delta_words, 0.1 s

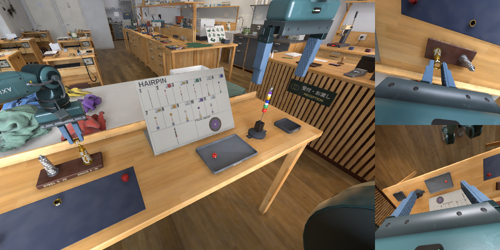R 195 105 329, 0 100 0, -93 0 -36, 110. L -376 344 399, -1 100 1, -87 0 -50, 19. Base. Camera 476, 0 59 81, 100 0 0

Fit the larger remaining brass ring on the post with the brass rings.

R right 0 L right 1 down 5 close 8 B500500500
